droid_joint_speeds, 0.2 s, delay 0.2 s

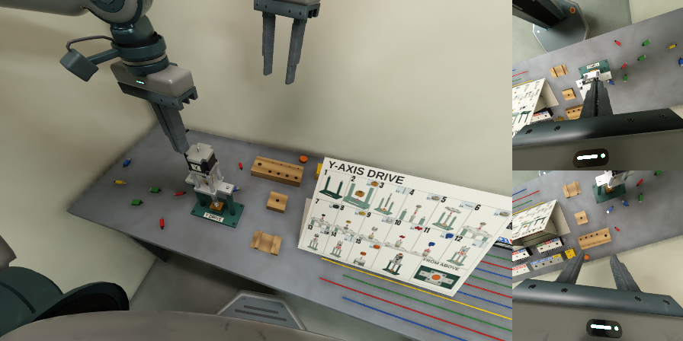R joints 131 3 -120 71 -42 83 89, 625 32 1188, -1 0 -100, 57 82 0, 60. L joints 134 49 -111 131 -60 82 58, 415 226 1108, -1 0 -100, 30 96 0, 3. Torso joints 677. Base. Head 9 50. Camera 132 14 1397, 63 10 -77, 15 -99 0

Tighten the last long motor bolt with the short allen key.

[0.00, 0.00, 0.00, 0.00, 0.00, 0.00, 0.00, 0.53, 0.29, -0.10, -0.39, -0.02, 0.11, -0.25, 1.97, 1.00, -0.001, 0.000, 0.000, 0.00, 0.00, 0.00]
